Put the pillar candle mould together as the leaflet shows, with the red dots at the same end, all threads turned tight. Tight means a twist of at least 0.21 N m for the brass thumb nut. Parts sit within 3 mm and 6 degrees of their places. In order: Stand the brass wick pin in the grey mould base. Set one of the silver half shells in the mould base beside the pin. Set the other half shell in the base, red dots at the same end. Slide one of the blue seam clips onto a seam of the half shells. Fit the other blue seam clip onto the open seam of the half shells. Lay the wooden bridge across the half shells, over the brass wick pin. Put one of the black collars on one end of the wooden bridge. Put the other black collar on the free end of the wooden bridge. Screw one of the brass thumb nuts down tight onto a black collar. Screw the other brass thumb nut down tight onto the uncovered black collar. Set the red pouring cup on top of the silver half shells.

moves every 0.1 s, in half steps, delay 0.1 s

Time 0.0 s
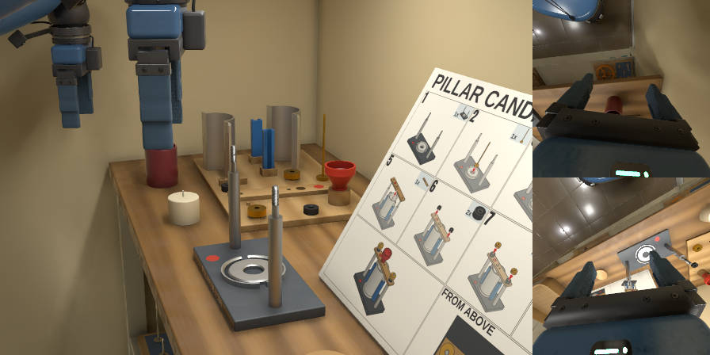C519 R472548421500600500497500600094e405514385 L416573538500600500497500600094e365529478

hold
R497502492501502498500 L509498495500498500500
R492508479501504494500 L522496486500496500500
R482516452503508488500 L544494469500494500500
R473522429506512483500 L571490455500490500500
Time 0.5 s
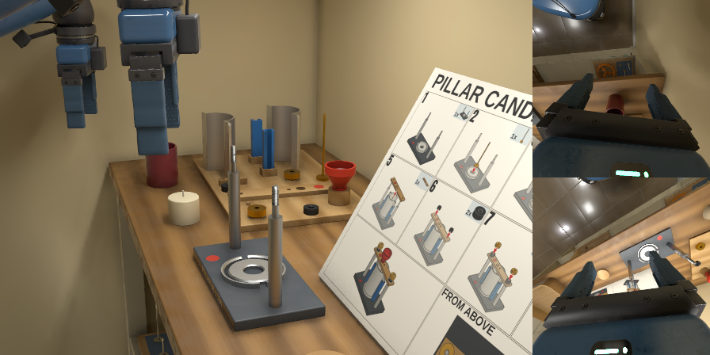C519 R471550418503600500499500600094e403516383 L420573536500600500495500600094e366529478

R462522409504516482500 L590486442500486500500
R452516396501518487500 L599484435500484500500
R446508390501520492500 L605484433500484500500
R443502391499520493500 L606486434498484499460
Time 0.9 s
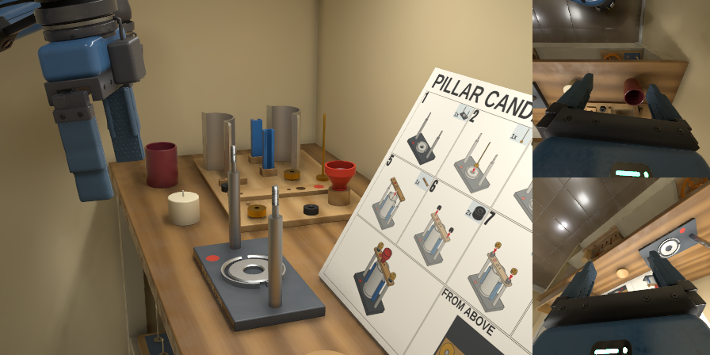C519 R462553397515599502511496599094e386525371 L439570523499600500484499599094e373527480

R443500391498518495500 L606488435499484497460
R443496393498518495500 L606486435499484497460
R443492391497518497500 L606484434498484499500
R442490391497518497500 L606484434500484500460
